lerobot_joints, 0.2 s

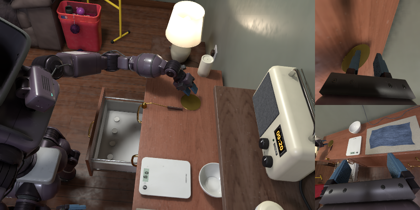R joints -2 72 79 144 -89 70 39, 505 -388 1105, 82 25 -52, 16 -96 -22, 94. L joints 68 57 -11 84 52 -62 -84, 890 374 850, 69 -17 -70, 68 -17 71, 36. Torso joints 85. Camera 659 -554 1945, 4 60 -80, 99 6 9
{"right_j1.pos": -2.4, "right_j2.pos": 72.2, "right_j3.pos": 78.8, "right_j4.pos": 143.8, "right_j5.pos": -89.4, "right_j6.pos": 70.0, "right_j7.pos": 39.1, "right_grip.pos": 100, "left_j1.pos": 67.8, "left_j2.pos": 56.8, "left_j3.pos": -11.0, "left_j4.pos": 83.8, "left_j5.pos": 51.9, "left_j6.pos": -62.2, "left_j7.pos": -83.8, "left_grip.pos": 38, "t1.pos": 84.8}

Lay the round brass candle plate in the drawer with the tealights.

{"right_j1.pos": -2.4, "right_j2.pos": 72.2, "right_j3.pos": 78.9, "right_j4.pos": 143.9, "right_j5.pos": -89.3, "right_j6.pos": 70.0, "right_j7.pos": 39.2, "right_grip.pos": 100, "left_j1.pos": 70.5, "left_j2.pos": 54.8, "left_j3.pos": -13.1, "left_j4.pos": 82.8, "left_j5.pos": 49.9, "left_j6.pos": -62.8, "left_j7.pos": -82.6, "left_grip.pos": 38, "t1.pos": 84.7}
